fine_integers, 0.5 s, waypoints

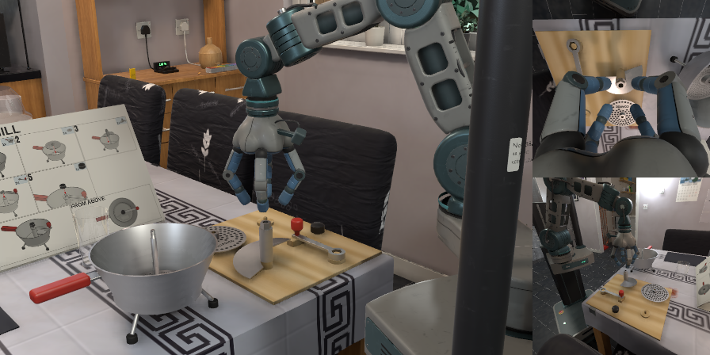R 504 224 156, 0 0 -100, 38 92 0, 53, tips 0 -36 157, 36 0 157, 0 36 157, -36 0 157. Camera -532 543 550, 91 -28 -31, -31 -95 -3
50415,22388,15646,6083,30816,64,5261,0,-3557,15690,3603,0,15726,0,3605,15702,-3604,0,15728

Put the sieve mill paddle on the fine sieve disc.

50489,22329,15035,6090,30784,25,5309,0,-3542,15670,3594,0,15732,0,3614,15697,-3688,0,15713
